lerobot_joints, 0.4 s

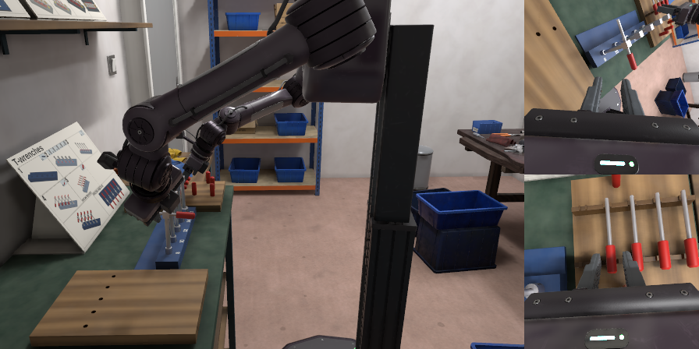R joints 22 36 -53 90 -19 -47 67, 549 -137 73, 56 10 -82, 17 -99 0, 30. L joints 82 93 -110 99 -41 38 82, 396 366 217, 22 -69 -69, -40 -71 58, 27. Torso joints 916. Base. Camera 71 1086 568, 15 -93 -34, -99 -16 -1
{"right_j1.pos": 22.2, "right_j2.pos": 36.2, "right_j3.pos": -52.9, "right_j4.pos": 90.4, "right_j5.pos": -19.0, "right_j6.pos": -46.9, "right_j7.pos": 67.4, "right_grip.pos": 28, "left_j1.pos": 81.8, "left_j2.pos": 93.3, "left_j3.pos": -110.2, "left_j4.pos": 99.3, "left_j5.pos": -41.3, "left_j6.pos": 37.9, "left_j7.pos": 82.1, "left_grip.pos": 24, "t1.pos": 916.0, "forward.pos": 0.0, "left.pos": 0.0, "turn_left.pos": 0.0}

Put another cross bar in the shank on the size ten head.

{"right_j1.pos": 23.9, "right_j2.pos": 32.9, "right_j3.pos": -54.4, "right_j4.pos": 83.9, "right_j5.pos": -16.8, "right_j6.pos": -44.2, "right_j7.pos": 65.0, "right_grip.pos": 28, "left_j1.pos": 81.8, "left_j2.pos": 93.3, "left_j3.pos": -110.2, "left_j4.pos": 99.3, "left_j5.pos": -41.3, "left_j6.pos": 38.0, "left_j7.pos": 82.1, "left_grip.pos": 24, "t1.pos": 916.1, "forward.pos": 0.1, "left.pos": 0.1, "turn_left.pos": 0.0}
